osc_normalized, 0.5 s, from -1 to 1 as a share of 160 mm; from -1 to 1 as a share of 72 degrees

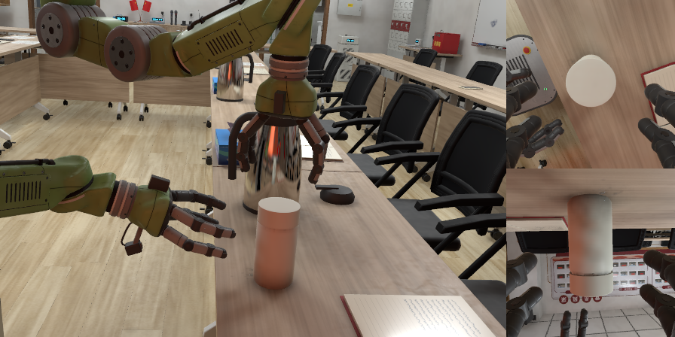R 380 -58 104, 95 9 -31, -9 100 0, 97, tips 19 -57 147, 18 56 147, -18 57 147, -18 -57 146. L 478 -57 217, 4 11 -99, 93 -38 -1, 98, tips 19 57 147, 18 -57 147, -18 -57 147, -18 56 147. Camera 348 -846 465, 10 95 -31, 99 -8 7

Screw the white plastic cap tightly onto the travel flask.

done
